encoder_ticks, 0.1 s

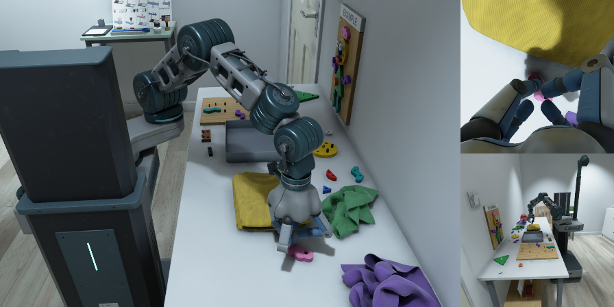R joints 56 84 46 78 -1 57 -24, -206 -442 30, 0 0 -100, -42 -91 0, 3, tips 0 -1 158, 21 0 125, 0 21 124, -20 0 124. Torso joints 509. Base. Camera -801 -298 644, 84 -2 -54, -4 -100 -3
2681,3007,2566,2933,2041,2693,1769,3,0,-1,158,21,0,125,0,21,124,-20,0,124,509,0,0,2048

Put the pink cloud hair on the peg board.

2680,3039,2556,2957,2045,2683,1737,7,0,-6,160,21,0,125,0,21,124,-20,0,124,509,0,0,2048
